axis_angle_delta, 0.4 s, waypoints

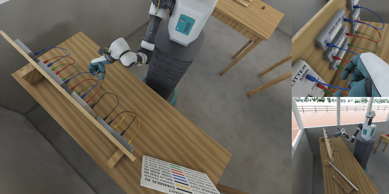R 562 -301 327, 69 11 -72, -7 -97 -22, 13, tips 17 27 107, 17 67 107, 6 44 74, -10 41 66, -22 39 59. Base. Camera 815 46 1009, -38 -8 -92, -44 89 11

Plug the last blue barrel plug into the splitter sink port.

position: -3.4 1.2 1.6; rotation: -0.39 -0.86 0.33 7.9; gripper: 1.3; thumb: 0.0 0.0 0.0; index: 0.0 0.1 0.0; middle: 0.0 0.0 -0.1; ring: 0.0 0.0 0.0; little: 0.1 0.0 -0.1
